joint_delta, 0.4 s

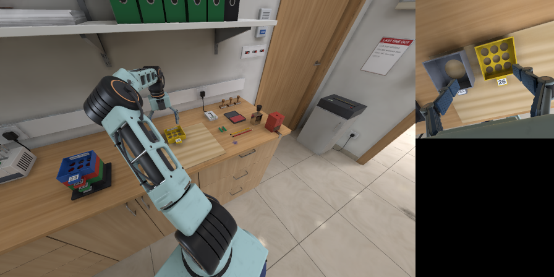R joints 0 51 -54 69 40 79 -26, 558 -283 117, 0 0 -100, -42 -91 0, 125. Torso joints 334. Base. Camera -28 69 597, 46 -58 -67, -78 -62 0

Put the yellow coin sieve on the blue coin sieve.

R557532521482511476466500
